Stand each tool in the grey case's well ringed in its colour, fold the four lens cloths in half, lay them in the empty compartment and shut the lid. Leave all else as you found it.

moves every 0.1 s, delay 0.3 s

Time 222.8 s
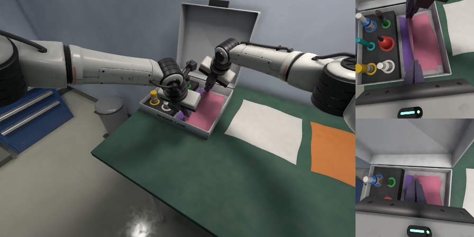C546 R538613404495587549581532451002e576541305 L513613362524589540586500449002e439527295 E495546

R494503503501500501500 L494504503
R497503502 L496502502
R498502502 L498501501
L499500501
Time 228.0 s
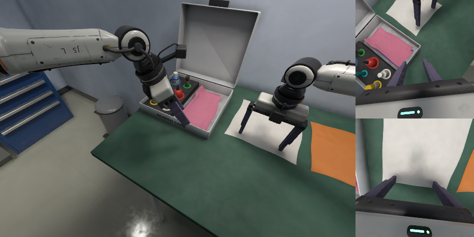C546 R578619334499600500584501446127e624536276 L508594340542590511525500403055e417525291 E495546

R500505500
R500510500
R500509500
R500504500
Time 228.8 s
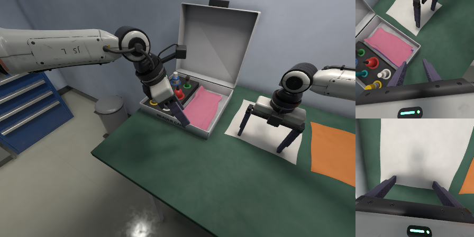C546 R578622334499600500584501446127e624537277 L508594340542590511525500403055e417525291 E495546

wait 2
R499502499
R498502497
R497502494
R495502491
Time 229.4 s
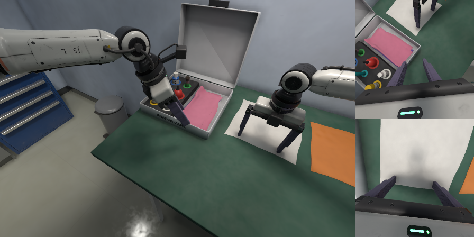C546 R578622334500600500584500446127e624537277 L508594340542590511525500403055e418525291 E495546

R493502488
R491502484
R489502480
R487502477
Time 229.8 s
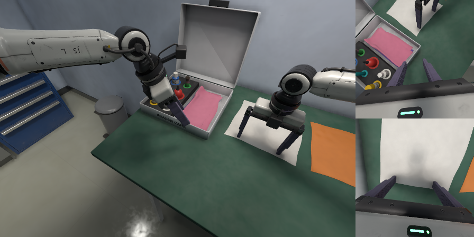C546 R577622332500600501585500447127e624537276 L508594340542590511525500403055e417525291 E495546

R485502475
R485502475
R486502474e502498496
R486502474
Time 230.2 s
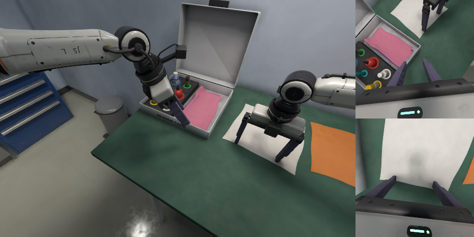C546 R572622324500600501585500447127e626537274 L508594340542590511525500403055e417525291 E495546

R485502474
R485502474
R485502474
R486502475
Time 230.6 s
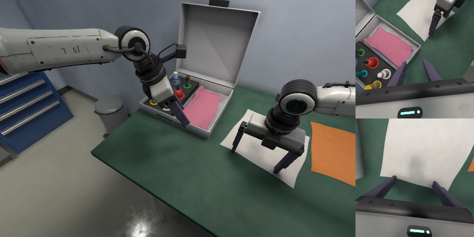C546 R566622314500600501585500447127e626536273 L508594340542590511525500403055e417525291 E495546

R486502474
R485502474
R485502474
R485502474
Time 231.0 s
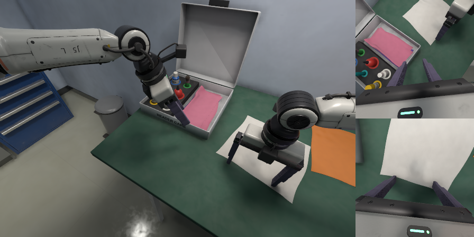C546 R560622304500600501585500447127e626537273 L508594340542590511525500403055e417525291 E495546

R485502475
R486502477
R488502479e494500506
R491502484e496497505
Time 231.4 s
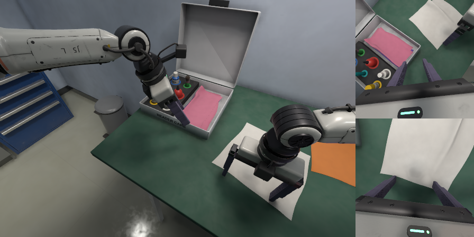C546 R554622294500600501585500447127e625537275 L508594340542590511525500403055e417525291 E495546

R494502489e498501502
hold
hold
hold
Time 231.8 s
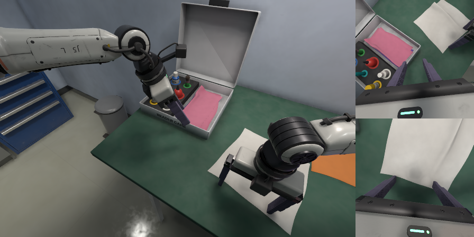C546 R550622287500600501585500447127e623537278 L508594340542590511525500403055e417525291 E495546

hold
R499500498
R499498498
R499495500
R499492502500501500500
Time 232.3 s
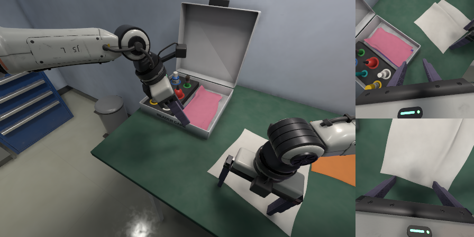C546 R550622287500600501585500447127e622537279 L508593340542590511525500403055e417524291 E495546

R498491504500502500500
R497491507500503500494
R495493511500504500500
R493496515500506500500
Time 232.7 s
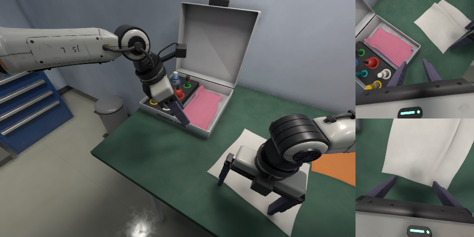C546 R549619287500600500584500446127e623536278 L508593340542590511525500403055e417524291 E495546

R491498518500507500500
R490500520500508500500
R491501518500507500494
R492502516500506500500
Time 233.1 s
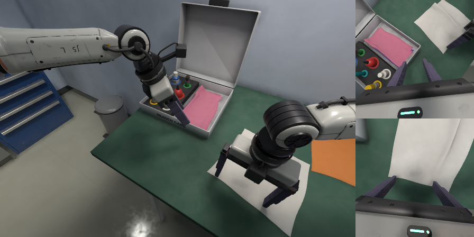C546 R547616292500600500580500439122e621535281 L508593340542590511525500403055e417524291 E495546

R494504511500505500494
R497506507
R499507504501501501494
R500508501
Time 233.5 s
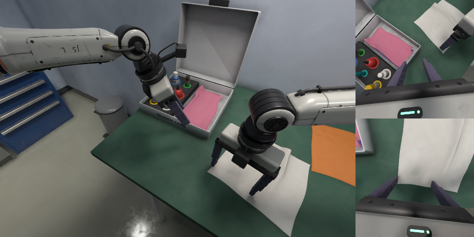C546 R543617300500600500573500432109e616535285 L508593340542590511525500403055e417524291 E495546

R500507499500500500494
R500505500e497499502
R500504500500500500494
R500503500
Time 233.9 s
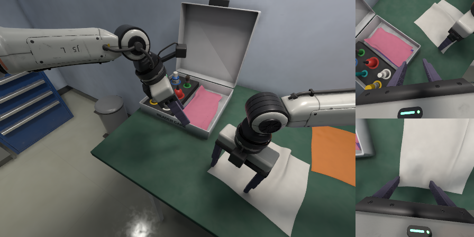C546 R543620301499600500572501430097e615537286 L508593340542590511525500403055e417524291 E495546

R500502500500500500494
R500502500
R500502500500500500494
hold
